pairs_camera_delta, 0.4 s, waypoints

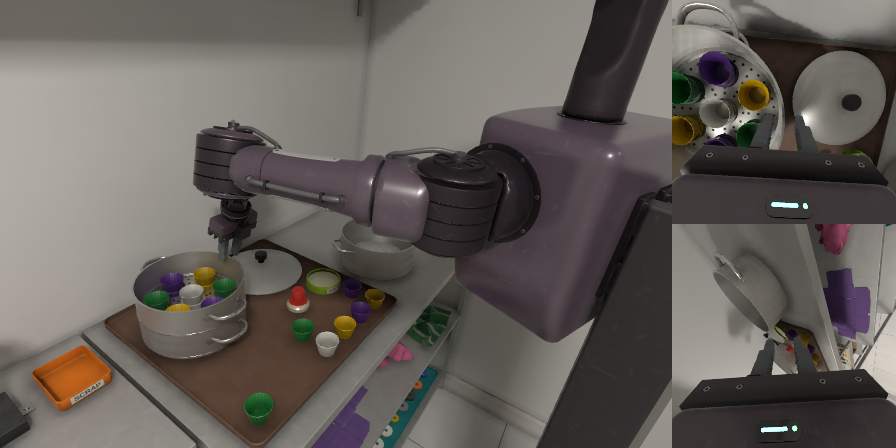R 375 68 1078, -86 34 39, 24 93 -26, 28. L -268 73 980, -26 79 56, 57 -34 75, 30. Base. Camera 676, 6 -89 -45

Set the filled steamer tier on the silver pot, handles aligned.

R: position x=+0 y=+0 z=+0 | L: position x=-4 y=+35 z=+18 rotation rx=+0.1 ry=+0.1 rz=+0.1 grip=-6 | base forward=+0 left=-1 turn_left=+0.0
